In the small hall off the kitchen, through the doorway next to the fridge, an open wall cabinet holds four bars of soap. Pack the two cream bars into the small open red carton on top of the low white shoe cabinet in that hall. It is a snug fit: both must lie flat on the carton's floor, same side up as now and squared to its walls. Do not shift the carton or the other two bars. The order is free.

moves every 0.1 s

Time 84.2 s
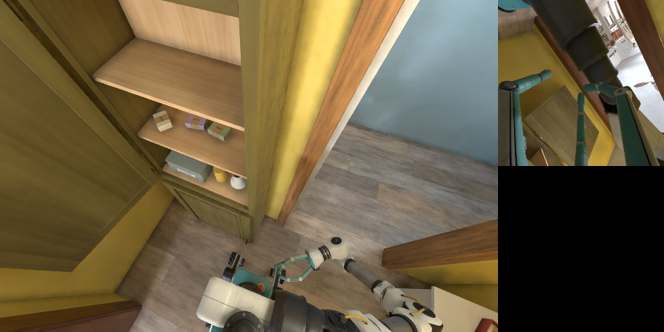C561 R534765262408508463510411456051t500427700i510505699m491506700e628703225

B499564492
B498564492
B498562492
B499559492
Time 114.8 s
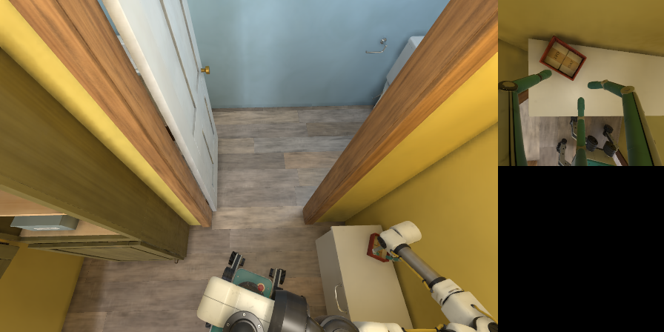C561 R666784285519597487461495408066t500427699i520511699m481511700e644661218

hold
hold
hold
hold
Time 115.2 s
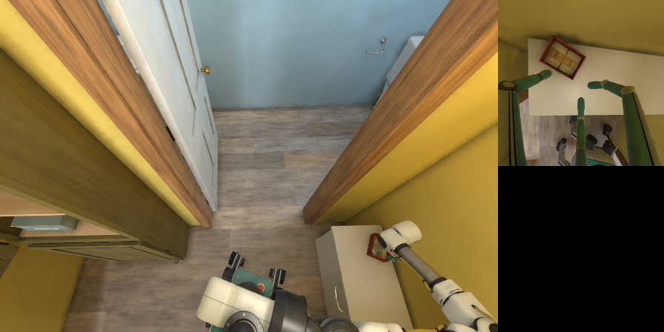C561 R665783285519597486461494408066t500427699i520511699m481511700e644661218

hold
hold
hold
hold
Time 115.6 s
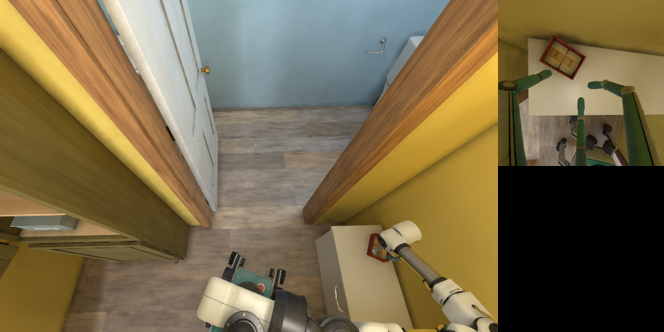C561 R665783285518597486461494408066t500427699i520511699m481511700e644661218

done
